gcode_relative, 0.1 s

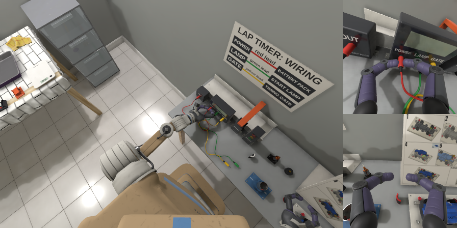R 436 -238 141, 95 -1 -31, -1 -100 0, 24, tips 0 -21 130, 0 20 130. L 490 320 38, 91 -10 -40, 5 -94 34, 6, tips 0 14 129, 0 -9 130. Base. Camera 129 124 917, 18 34 -92, 76 -64 -9

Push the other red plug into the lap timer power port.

T1 G91 G1 X0.3 Y0.1 Z-0.1 A0.0 B0.0 C0.0 S23.9
T2 G91 G1 X0.8 Y0.0 Z0.8 A0.0 B0.0 C0.0 S0.0
T2 M100 (thumb) 0.0 -1.0 -1.0
T2 M100 (index) 0.0 0.9 -1.0
